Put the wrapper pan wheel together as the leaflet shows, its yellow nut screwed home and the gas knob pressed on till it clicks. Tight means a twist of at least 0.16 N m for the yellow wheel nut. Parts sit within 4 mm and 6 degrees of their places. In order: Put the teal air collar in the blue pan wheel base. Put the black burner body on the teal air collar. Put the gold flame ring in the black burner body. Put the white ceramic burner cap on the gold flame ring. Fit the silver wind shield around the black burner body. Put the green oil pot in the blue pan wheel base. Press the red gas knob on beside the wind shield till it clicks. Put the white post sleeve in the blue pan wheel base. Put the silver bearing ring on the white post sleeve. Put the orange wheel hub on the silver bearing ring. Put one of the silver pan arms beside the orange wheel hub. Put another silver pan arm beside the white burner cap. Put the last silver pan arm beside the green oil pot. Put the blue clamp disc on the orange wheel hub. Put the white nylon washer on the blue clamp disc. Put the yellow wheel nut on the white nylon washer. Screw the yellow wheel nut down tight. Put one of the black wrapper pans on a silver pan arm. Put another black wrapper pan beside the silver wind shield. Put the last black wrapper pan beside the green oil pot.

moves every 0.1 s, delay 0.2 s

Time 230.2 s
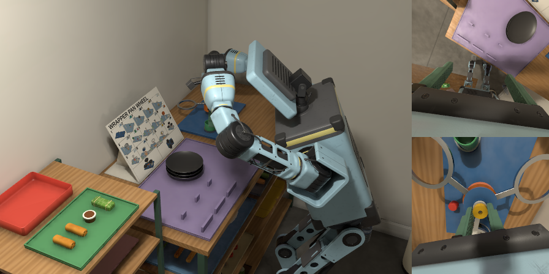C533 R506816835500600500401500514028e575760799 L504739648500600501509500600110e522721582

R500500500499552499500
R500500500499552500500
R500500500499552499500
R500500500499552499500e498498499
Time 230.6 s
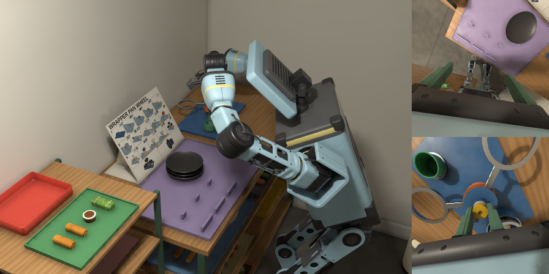C533 R506817835500600500440500580028e574760799 L504739648499600501509499600110e522721582

R500500500499552500500
R500500500499552500500
R500500500499552499500
R500500500499552500500e498497500
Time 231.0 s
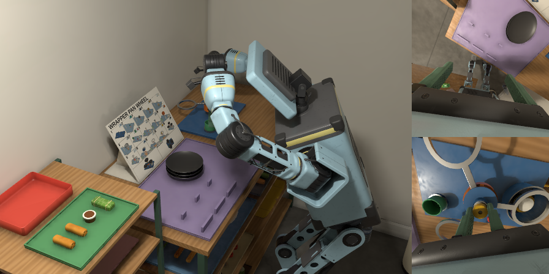C533 R506817835500600500504500600028e575760799 L504739648500600501509500600110e522721583

R500501500499553500500
R500501500499552500500
R500501500500552500500
R500501500500552500500
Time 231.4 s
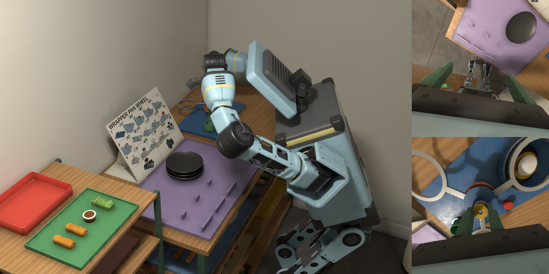C533 R506817835500600500580500560028e574759799 L504739648499600501509499600110e522721582

R500501500499552500500e499498500
R500501500499552500500
R500501500500553500500
R500501500500552500500
